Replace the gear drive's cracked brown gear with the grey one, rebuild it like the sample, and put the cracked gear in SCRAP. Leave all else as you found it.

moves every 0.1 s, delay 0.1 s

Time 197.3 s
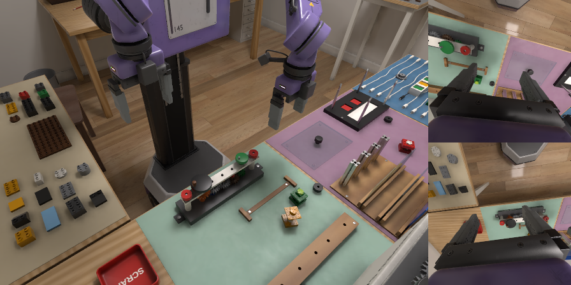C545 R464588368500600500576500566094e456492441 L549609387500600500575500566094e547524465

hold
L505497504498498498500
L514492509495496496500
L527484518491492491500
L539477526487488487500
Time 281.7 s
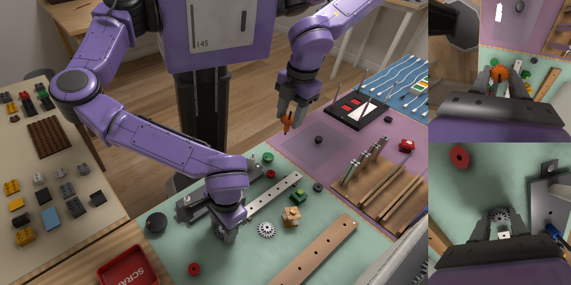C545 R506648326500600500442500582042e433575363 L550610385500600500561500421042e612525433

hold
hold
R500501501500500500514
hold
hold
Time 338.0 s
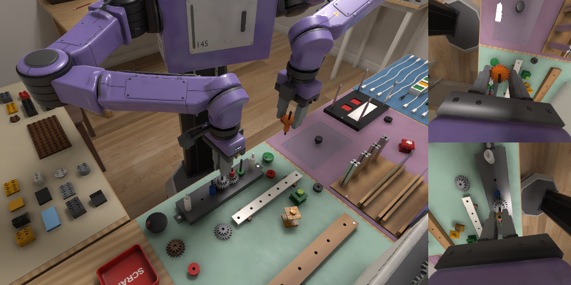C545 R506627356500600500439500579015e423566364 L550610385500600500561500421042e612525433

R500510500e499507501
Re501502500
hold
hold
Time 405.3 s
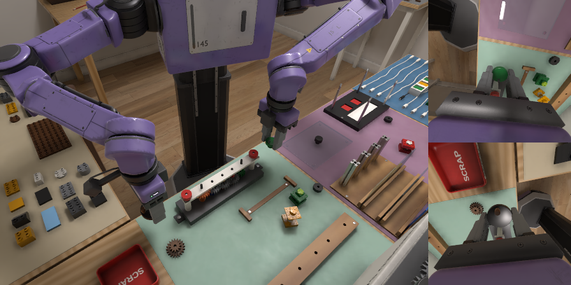C545 R466626330500600500439500579050e397568378 L541626383500600500561500421032e605531421

R521473513 L484473488e487489496
R535483520 L472483478e475495484
R545493526 L462492471e465501475
R552500530 L456499467e459507470
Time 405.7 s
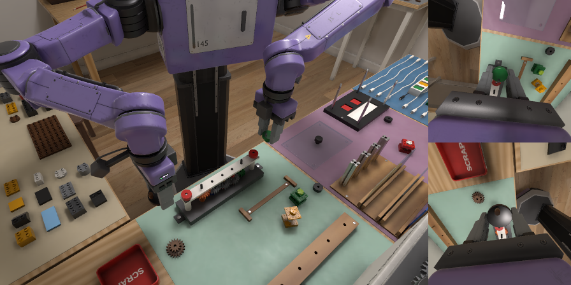C545 R477620336500600500439500579050e401566374 L533619376500600501561500421032e599529418

R553502531 L455502466e458510471
R546502528 L462503472e464510477
R536502523 L471502479e472508484
R523501515 L481501486e482506490
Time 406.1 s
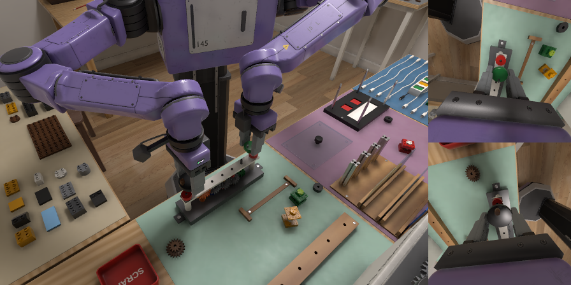C545 R490620344500600500439500579050e410567369 L522620368500600501561500421032e587532410

R513500509 L489501492
R506500504
hold
L499500499
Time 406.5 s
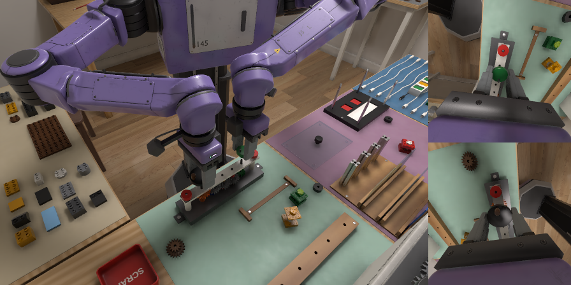C545 R493620346500600500439500579050e412567368 L519620366500600500561500421032e584532408

hold
hold
hold
R500506500 L500507501
R500512500 L500512501
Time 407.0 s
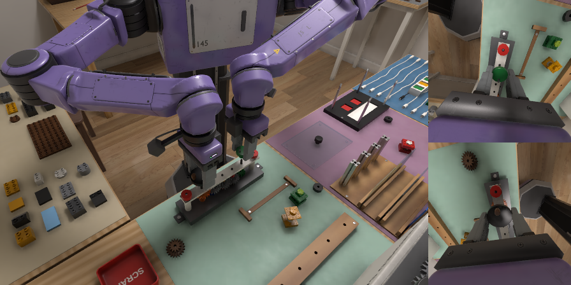C545 R493621346500600500439500579050e412567368 L519621366500600500561500421032e584533408

R500515500 L500515501
R500513500 L500513500
R500508500
R500504500
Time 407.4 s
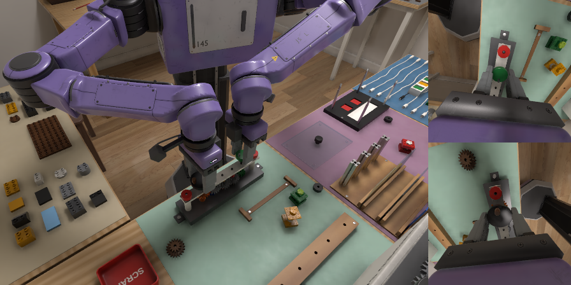C545 R493625346500600500439500579050e412569368 L519625366500600500561500421032e583534407

hold
hold
hold
R500503500 L500504500
R500506500 L500507500
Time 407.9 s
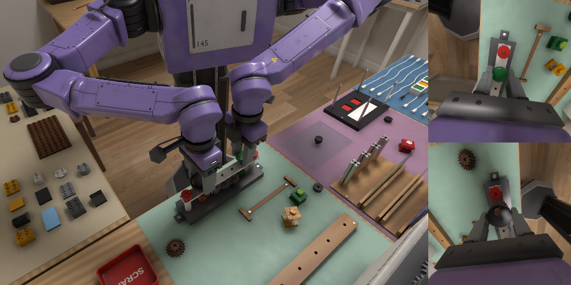C545 R493625346500600500439500579050e412569368 L519625366500600500561500421032e583535407

R500507500
hold
L501502500
hold
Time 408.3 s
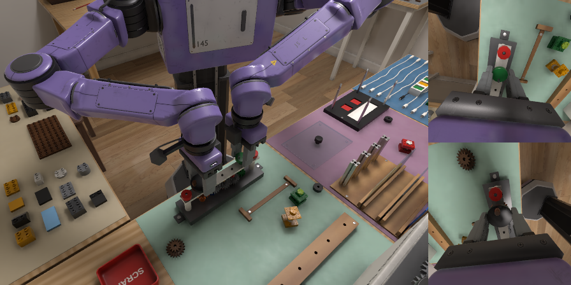C545 R493627346500600500439500579050e412569368 L519627366500600500561500421032e583535407

hold
R500505500
R500509499
R500512499
R500515499
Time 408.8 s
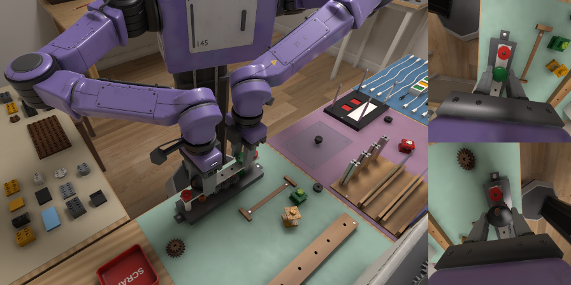C545 R493627346500600500439500579050e413569368 L519627366500600499561500421032e583535407

L501505499
L501509499
R499511499 L501512499
R500507499e500506501 L502515499e500510497
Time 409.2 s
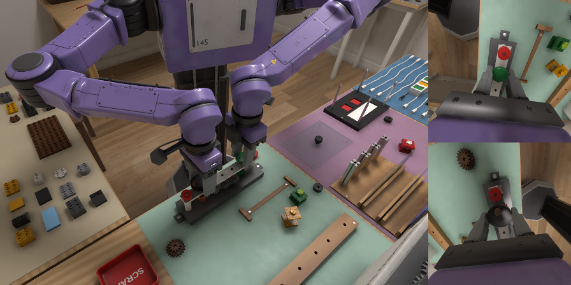C545 R493627346500600499439501579050e413569368 L519627366500600499561499421032e583535407

R500504500
R500501500
L501511499
L501508500
